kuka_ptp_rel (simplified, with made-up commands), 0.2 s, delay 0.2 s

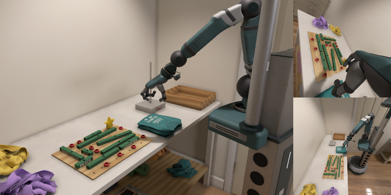R joints -45 1 132 10 -4, 364 317 965, 3 -3 -100, 67 74 -1, 31, tips 16 14 111, 16 76 108, 6 44 75. Torso joints 569. Base. Camera -480 1027 1371, 74 -58 -33, -62 -78 0

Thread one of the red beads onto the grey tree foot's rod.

PTP_REL {A1 -2.41, A2 7.82, A3 -2.51, A4 -6.08, A5 -3.14}
GRIP(19.3)
SET_thumb({thumb_x -0.2, thumb_y 1.7, thumb_z -0.3})
SET_index({index_x 0.5, index_y -5.6, index_z -0.3})
SET_middle({middle_x 0.5, middle_y 0.7, middle_z -1.8})
